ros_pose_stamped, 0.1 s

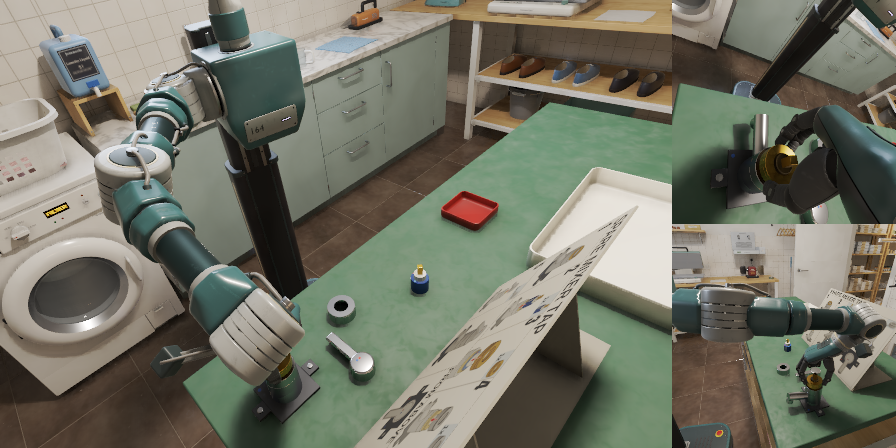R 586 -240 90, -1 0 -100, -94 33 1, 41, tips 16 19 124, 24 74 125, 6 75 125, -10 40 59, -21 40 53. Camera 955 -288 602, -70 36 -62, 53 84 -12
pose: {position: {x: 0.5862, y: -0.2401, z: 0.0895}, orientation: {x: 0.580, y: -0.815, z: -0.001, w: 0.005}}
gripper: {position: 0.0405}
thumb: {thumb_x: 0.0164, thumb_y: 0.0186, thumb_z: 0.1242}
index: {index_x: 0.0241, index_y: 0.0737, index_z: 0.1251}
middle: {middle_x: 0.0061, middle_y: 0.0746, middle_z: 0.1252}
ring: {ring_x: -0.0096, ring_y: 0.0397, ring_z: 0.0587}
little: {little_x: -0.0211, little_y: 0.0397, little_z: 0.0533}

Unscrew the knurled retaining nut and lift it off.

pose: {position: {x: 0.5865, y: -0.2399, z: 0.0907}, orientation: {x: 0.763, y: -0.646, z: -0.001, w: 0.009}}
gripper: {position: 0.0259}
thumb: {thumb_x: 0.0161, thumb_y: 0.0368, thumb_z: 0.1203}
index: {index_x: 0.0227, index_y: 0.0636, index_z: 0.1233}
middle: {middle_x: 0.0061, middle_y: 0.0644, middle_z: 0.1223}
ring: {ring_x: -0.0097, ring_y: 0.0403, ring_z: 0.0576}
little: {little_x: -0.0207, little_y: 0.0396, little_z: 0.0532}
